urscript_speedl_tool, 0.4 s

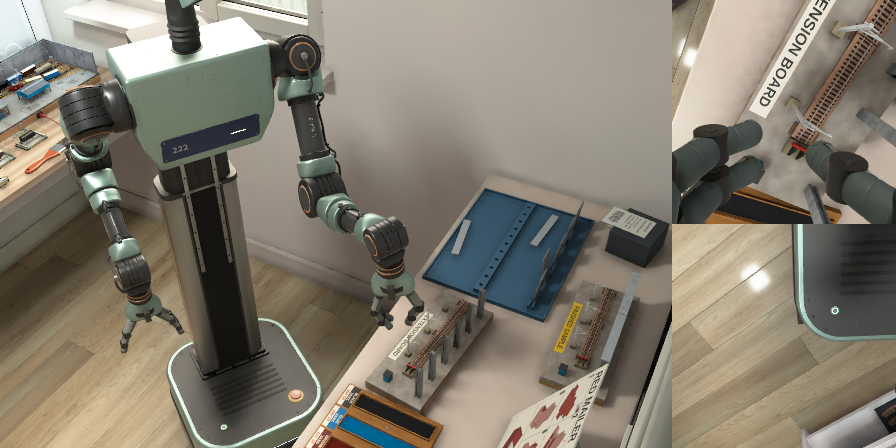R -539 1469 1329, 0 100 0, 89 0 47, 126, tips 0 -75 146, 12 74 147, -12 74 147. L 89 1220 1135, 12 99 -2, 98 -12 -14, 25, tips 0 21 145, 12 -21 147, -12 -20 147. Base. Camera 2139, -3 64 77, 100 4 0

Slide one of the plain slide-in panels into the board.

speedl(in_tool([0.000, 0.000, 0.000, 0.00, 0.00, 0.00]), a=5) # right
rq_move(0) # right
set_thumb([0.000, 0.000, 0.000]) # right
set_index([0.000, 0.000, 0.000]) # right
set_middle([0.000, 0.000, 0.000]) # right
speedl(in_tool([0.014, 0.024, -0.025, -0.01, 0.01, -0.18]), a=5) # left
rq_move(194) # left
set_thumb([0.000, 0.007, 0.000]) # left
set_index([0.000, -0.005, 0.000]) # left
set_middle([0.000, -0.007, 0.000]) # left
set_base([0.000, 0.000, 0.000])
